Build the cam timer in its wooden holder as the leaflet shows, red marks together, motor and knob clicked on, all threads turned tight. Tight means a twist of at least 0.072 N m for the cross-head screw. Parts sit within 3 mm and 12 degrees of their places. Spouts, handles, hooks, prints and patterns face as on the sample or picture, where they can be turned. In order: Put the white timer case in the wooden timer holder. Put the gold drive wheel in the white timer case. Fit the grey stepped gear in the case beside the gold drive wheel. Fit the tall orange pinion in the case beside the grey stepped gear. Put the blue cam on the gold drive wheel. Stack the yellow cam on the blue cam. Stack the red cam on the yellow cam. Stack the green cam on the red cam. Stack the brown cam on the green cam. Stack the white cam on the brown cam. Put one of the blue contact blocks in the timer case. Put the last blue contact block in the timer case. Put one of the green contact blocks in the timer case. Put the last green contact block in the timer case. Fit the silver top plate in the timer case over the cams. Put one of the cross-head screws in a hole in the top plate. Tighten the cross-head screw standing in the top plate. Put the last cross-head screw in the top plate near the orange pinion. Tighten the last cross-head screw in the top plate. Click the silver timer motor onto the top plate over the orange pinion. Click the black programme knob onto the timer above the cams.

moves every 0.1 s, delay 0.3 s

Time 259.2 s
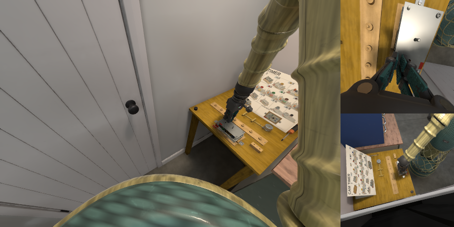C545 R593637373500600499405500470009e549483316

R500501500500498500500
R502500500500486500500
R504498501500471500500
R505498502500457500500
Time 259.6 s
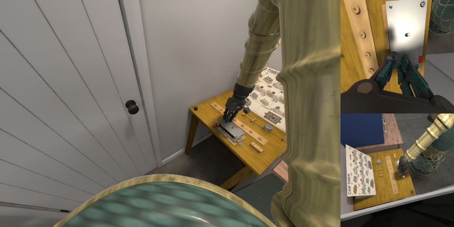C545 R592636373500600498402500481015e547483317

R505498504500447500500
R504498506500443500500e544494491
R503499506500443500500e545496491
R503500506500443500500
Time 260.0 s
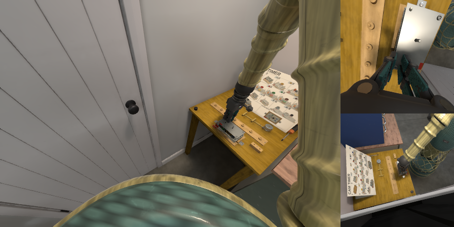C545 R594636373501600498423500436015e559480314

R501500507500443500500
R499500507500444500500
R498500506500444500500
R496500505500443500500e542506491
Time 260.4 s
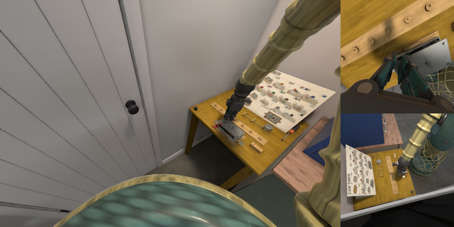C545 R595636377502600500509499400015e577479310

R495500505500443500500e543508490
R494500504500443500500e542510491
R493500502500443500500e541512491
R493500501500444500500e541514491
